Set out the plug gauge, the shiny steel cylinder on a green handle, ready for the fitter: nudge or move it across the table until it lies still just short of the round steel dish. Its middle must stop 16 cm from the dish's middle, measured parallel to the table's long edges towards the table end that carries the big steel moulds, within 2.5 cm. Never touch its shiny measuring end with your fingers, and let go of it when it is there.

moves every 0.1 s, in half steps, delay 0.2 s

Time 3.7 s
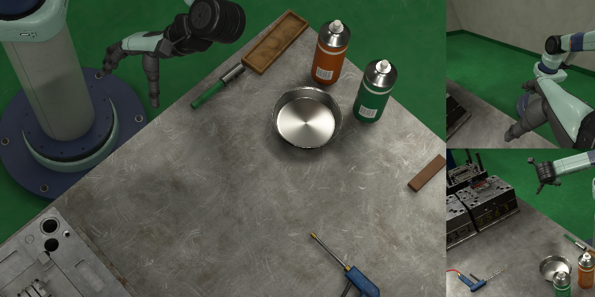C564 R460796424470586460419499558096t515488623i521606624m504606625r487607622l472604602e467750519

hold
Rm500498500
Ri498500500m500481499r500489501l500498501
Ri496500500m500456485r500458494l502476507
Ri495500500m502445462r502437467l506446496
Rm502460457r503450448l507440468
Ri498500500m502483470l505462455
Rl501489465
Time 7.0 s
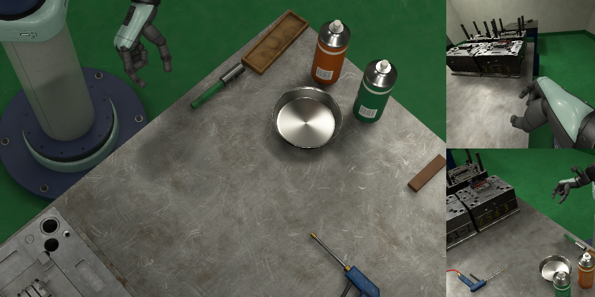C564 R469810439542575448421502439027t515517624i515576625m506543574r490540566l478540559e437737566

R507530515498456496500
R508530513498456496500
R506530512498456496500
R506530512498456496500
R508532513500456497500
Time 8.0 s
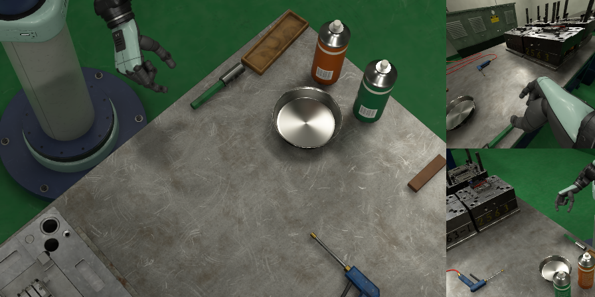C564 R474824446570571487480502402027t515517624i515576625m506543574r490540566l478540559e432721548

R508528510501456498500
R508530510501456498500e542512422
R509528508501456498500e547522425
R510528510501456498500e548528431
R509526508501456498500e545532432
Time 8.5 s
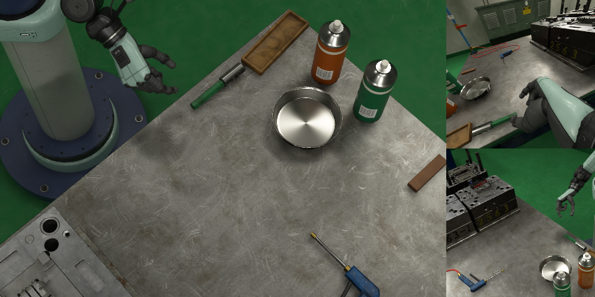C564 R477830450571569513515503401027t515517624i515576625m506543574r490540566l478540559e440720530

R510524507500458500500e541532438
R508522506500462500500e533530445
R507516505500470500500e524524458
R504512505502478501500e519518469
R503506502500486500500
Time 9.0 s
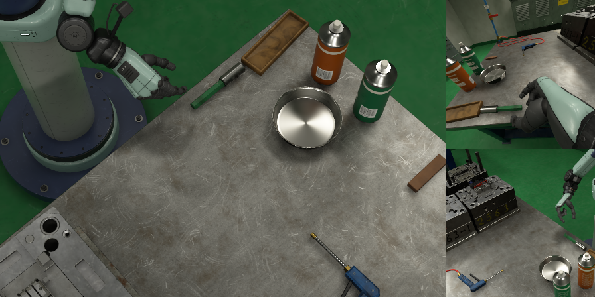C564 R479836452563569535546503411027t515517624i515576625m506543574r490540566l478540559e449727515

R502504501
hold
hold
R503500500t500502500
R520506499t500503500i500498500
R537516499t501508499i501493499m500500498r500500498l501500499
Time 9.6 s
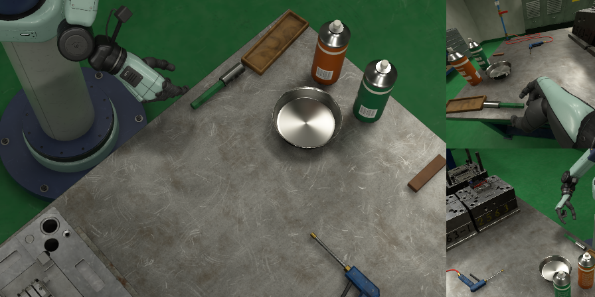C564 R479837453560569540553503415027t515517624i515576625m506543574r490540566l478540559e452730511

R550530501t500502500i500498500m499500500r499500500l501500500e526528508
R555544502500502500500t501507499i501494499m500500499r500500499l500500499e536542508
R549556503t500501500i500499500m500500501r500500501l500499500e544554504
R540564501t500497501i500501501l500500501e544558496
R526562501500502500500i499503501e539556493
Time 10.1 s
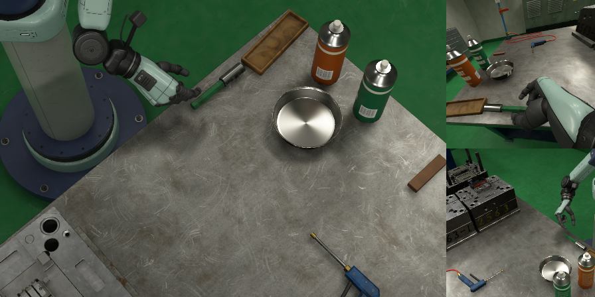C564 R487842453560569540553503415019t515523624i516572625m506543573r490540565l479540559e456734512

R517552500t499501501i499498501e530546492
R508540499500502500500t500505499i500496499r500500499l500500499e522536493
R504528501t500503500i500496500r500500499l500499500e515526496
R500516500t500501500r499500500
Rr500500501
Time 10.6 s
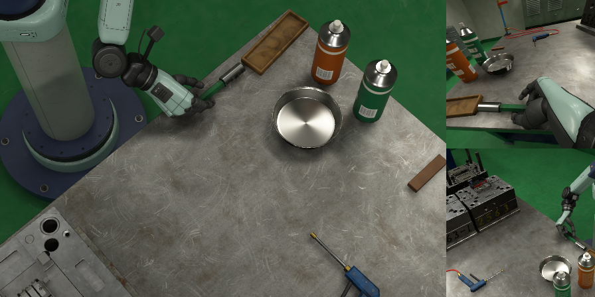C564 R493854453561569539552503414018t515524625i515570625m506543574r490540566l479539560e464746510

Rl501500500
Rt500505500i500495500
hold
Rt500505500i500494500
Rt500505500i500494500
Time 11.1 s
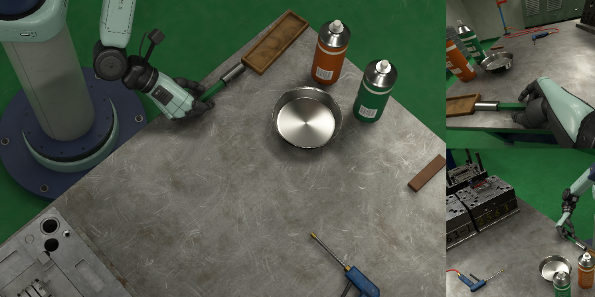C564 R493856453561569539551503414013t515527625i516567626m506543574r490540566l479539560e465747510

Rt500505500i500494500
Rt500501500i500497500
Rt500506498i500493498r500500499l500500499
Rt501512496i502487495m500500497r500500497l500500498
Rt501517495i502484494l501500497
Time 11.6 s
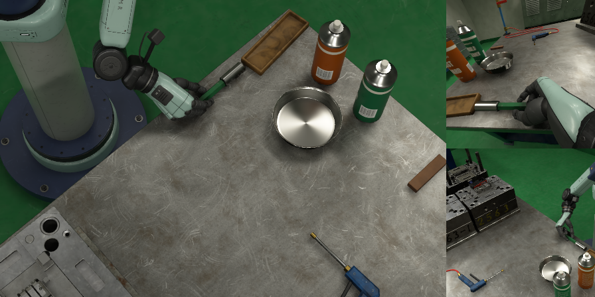C564 R493856453561569539551503414007t515530625i516562626m506543574r490540566l479539560e465747510

Rm500500497r500500497
Rt501514496i502488496m500500497r500500497l501501497
Rt501515495i502486495m500500497r500500497
Rm500500497r500500497l500500498
Rm500500497r500500497l500500498
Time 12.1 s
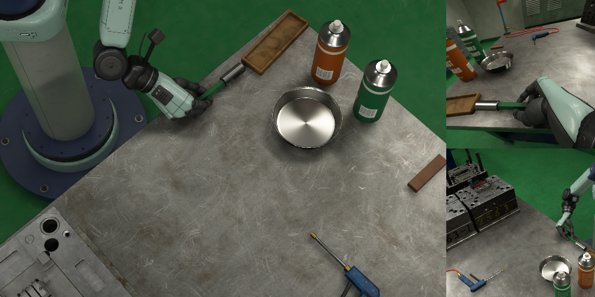C564 R493856453561569539552503414005t515532624i516560625m506544570r490540562l479539556e465747510

Rm500500497l500500498
R494502491
R487502476t502516495m500500497r500501498l500501498
R485502455
R486502436501502498500e505518450
R494502421t501516495m500501499r499501499l500501499e506524443
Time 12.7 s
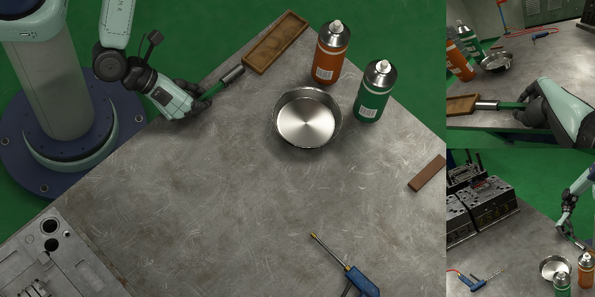C564 R493856452561569539552503414005t515531624i516560625m506544565r491540558l479540553e465748509

R504500407e505526437
R514500400500500500500e501526435
R522500398r500502499l500501500e500528437
R530500401t501513496i502489496e500530441
R536500403t501512497i502491497e499530446
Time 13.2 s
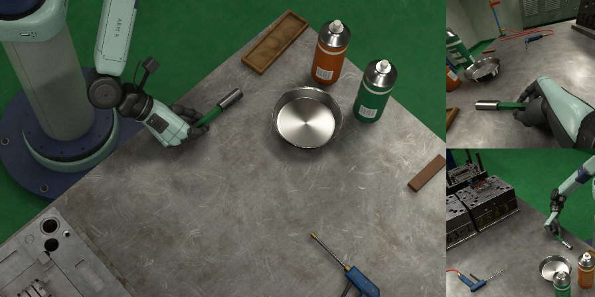C564 R492856434562568540552503414006t515531624i516559625m507545563r490541556l478541551e466752496

R541500406t501513496i502489496e498532450
R547500411t501509497i501494498e497532452
R548500424t500508498i500495499r500500501e499530460
R546500437501502498500m500500501l501499501e498526467
R540500453e499522477
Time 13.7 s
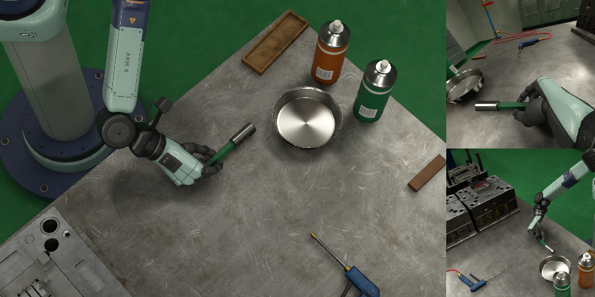C564 R500856412561568540552504415006t515531624i516560625m507545563r490543556l478542551e465759483

R534502465t502508498i501493498
R526502479t502510497i501492497
R518502488t502508498i501493498m500500499l500500499
R511500495t502510497i501492497
Rt502508498i501494498
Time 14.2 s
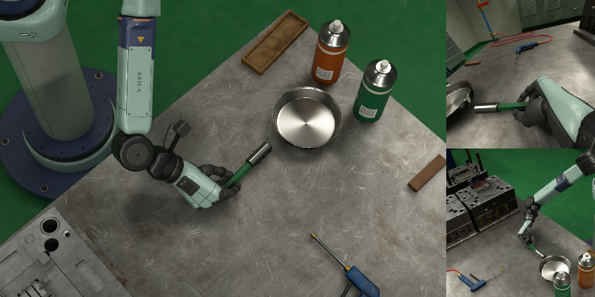C564 R509856401562567540551504414007t515531624i516560625m507545564r490543557l479541552e465764477

Rt502510498i501492498
Rt501507498i500494498
Rm500500501l500500501
Ri501494498
R507500505
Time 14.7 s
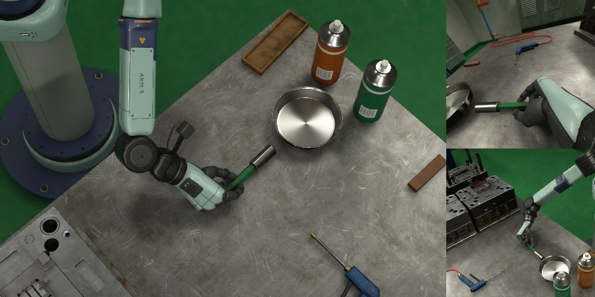C564 R510856401562567540551504414007t515531624i516561625m507545563r490543557l478541551e465764477

R513500509
R516500511m500500501
R513500509
hold
hold
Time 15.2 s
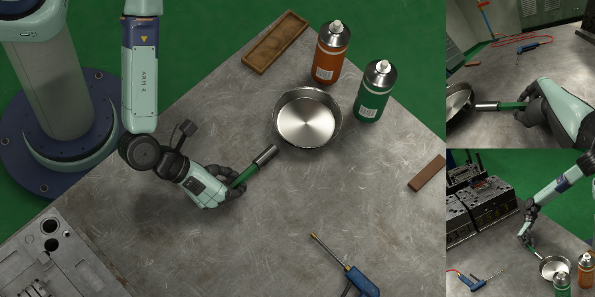C564 R512856402562567540551504414006t515531624i516561625m507545564r490543557l478541552e465764478

hold
Rt502506499i501494499
Rt500502500i500498500
Rt500499500i500501500
Rt500497500i500503500
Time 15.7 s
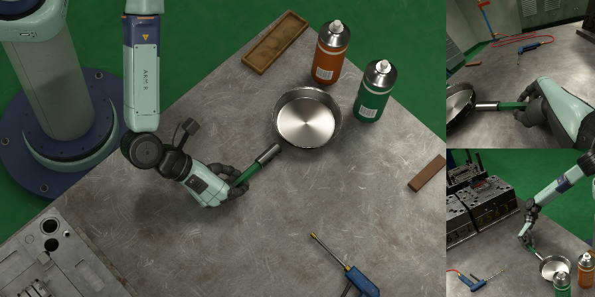C564 R513856402562567540551504414007t515531624i516561625m507545564r490543557l478541552e465764479

Rt500495500i500504500
Rt500496500
Rt500499500i500503500
hold
hold
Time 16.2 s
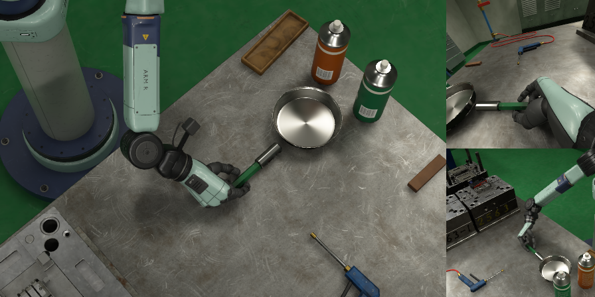C564 R513856402562567540551504414014t514527624i516565626m507545564r490543557l478541552e465764479

hold
Rt500495500i499507499m500499502r500499502l500500501
R500490500t500484500i499520499m500499505r500500503l500500503
R500474500i499522499m500499507r500498505l500499504
R498452503i500513500m500500506r500500504l501498505e496470517
R494434505i500500501m500500504r500500503e493458524
R488416511r500500502l501499503e486444531
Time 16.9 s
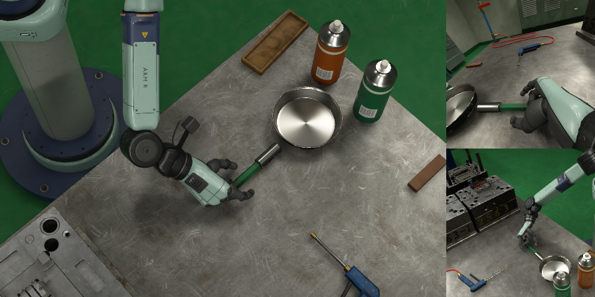C564 R513853402562567540551504414036t514513624i515586625m507543571r490541561l478540555e465762479

R481402516i500496500m500500502r500500502e478430536
R467402526i500498500e473424542
R459410535r500499501l500500501e469424544
R458430536r500499501e471436538
R464450531e477452530
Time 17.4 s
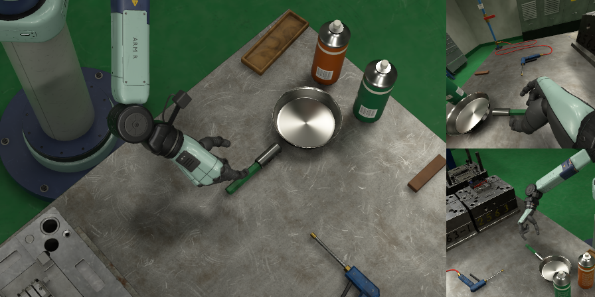C564 R508834406562567540551504414037t515511624i515583625m507544574r490542564l479539559e461749486

R477476518r500499501
R490490508
hold
hold
hold
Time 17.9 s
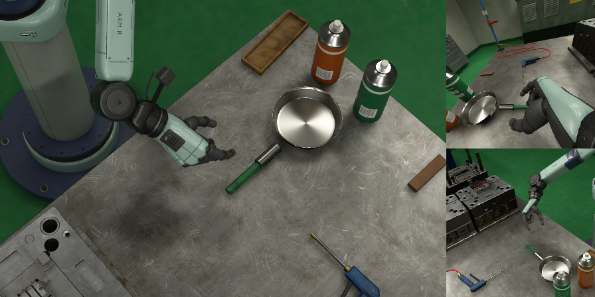C564 R502825411562567540551504414037t515511624i515583626m507544574r490540566l478539560e457739493

hold
hold
hold
hold
hold
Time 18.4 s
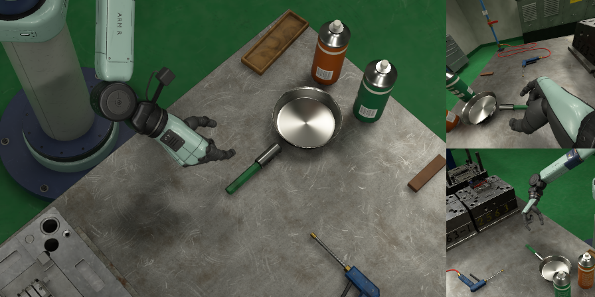C564 R502825411562567540551504414037t515511624i515583626m507544574r490540566l478539560e457739493

hold
hold
hold
hold
hold
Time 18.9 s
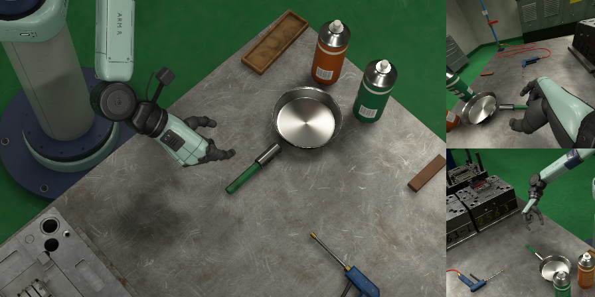C564 R502825411562567540551504414037t515511624i515583626m507544574r490540566l478539560e457739493

done
